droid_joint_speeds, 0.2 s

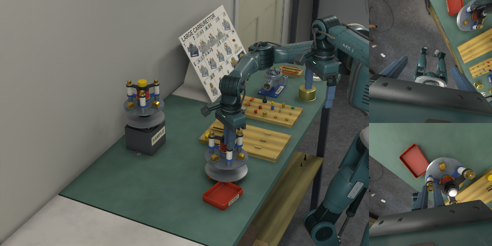R joints 87 14 -82 67 -96 95 -140, 554 -61 174, 0 0 -100, 20 -98 0, 14. L joints 133 32 -95 107 130 -97 76, 339 93 393, 0 0 -100, 0 -100 0, 110. Torso joints 432. Base. Camera 1136 1393 1198, -24 -82 -52, -96 29 -2

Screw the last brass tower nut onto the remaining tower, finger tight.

[-0.03, -0.01, 0.05, -0.03, -0.01, 0.04, 2.12, 0.93, 0.00, 0.00, 0.00, 0.00, 0.00, 0.00, 0.00, 0.00, 0.000, 0.000, 0.000, 0.00]
